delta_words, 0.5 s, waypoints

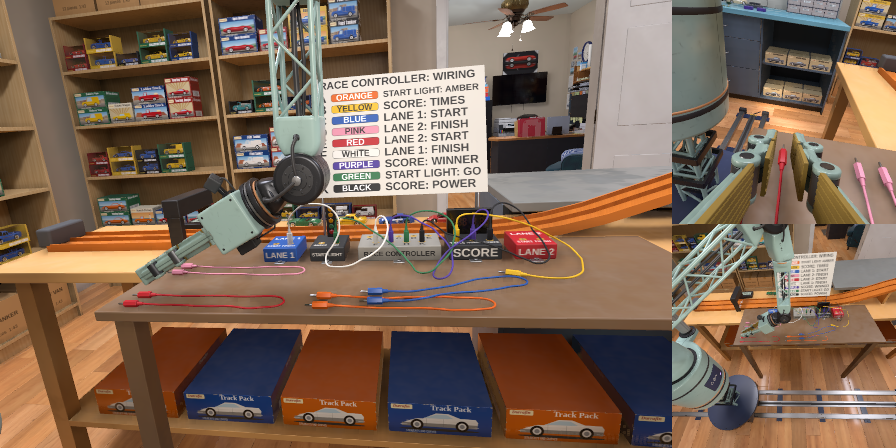R -359 244 698, -88 47 10, 11 0 99, 20. Base. Camera 303, -2 25 97, 100 7 0

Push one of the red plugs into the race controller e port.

R left 14 down 32 away 3 tipaway 0 B500500500
